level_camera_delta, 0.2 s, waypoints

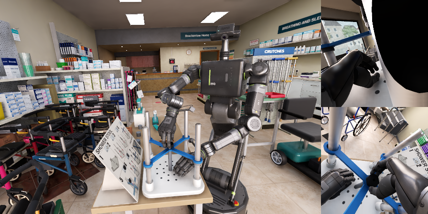R 31 373 654, 0 100 0, -50 -1 -87, 31, tips 10 23 124, 25 69 125, 6 70 125, -10 41 56, -22 42 51. L 62 517 632, -71 66 -25, 39 67 63, 5, tips 17 -40 122, 21 -60 125, 4 -60 125, -12 -61 121, -28 -63 110. Base. Camera 552, -1 26 96, 100 4 0

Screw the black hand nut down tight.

R500500499500507499485t515537485i496483495m499482493r500502499l501499500 L505518501501500498540t485539502i500500500m500500500r500501501l500500500 B500500500
